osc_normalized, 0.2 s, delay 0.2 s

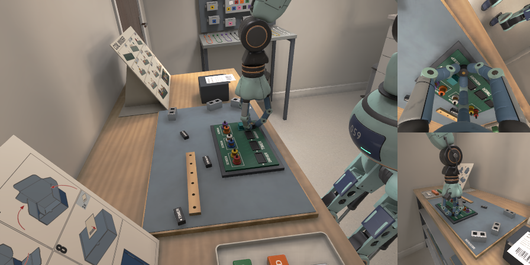R 398 -38 43, 0 0 -100, -35 94 0, 17, tips 0 -17 146, 14 8 146, -15 8 146. Base. Camera 567 591 417, -1 -85 -52, -99 7 -9

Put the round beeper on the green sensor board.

[0.000, 0.000, 0.006, 0.000, 0.000, 0.000, 0.63, 0.000, -0.007, 0.007, 0.000, 0.000, 0.000, -0.012, 0.005, 0.006, 0.000, 0.000, 0.000]
